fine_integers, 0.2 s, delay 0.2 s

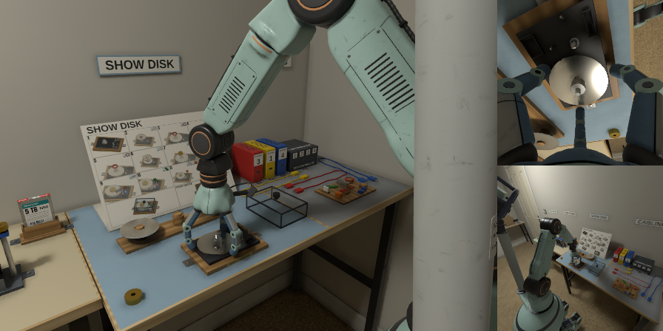R 416 135 36, 1 -1 -100, -65 76 -2, 99, tips 0 -57 146, 50 29 147, -50 29 147. Base. Camera -146 457 464, 75 -56 -35, -60 -80 0
41572,13472,3609,-10905,29379,-261,9879,0,-5726,14644,4988,2858,14669,-4963,2892,14671,0,0,0

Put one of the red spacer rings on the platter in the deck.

41622,13159,7997,-10538,29582,-192,9880,0,-5729,14640,4995,2912,14664,-4991,2869,14666,3,-3,-1
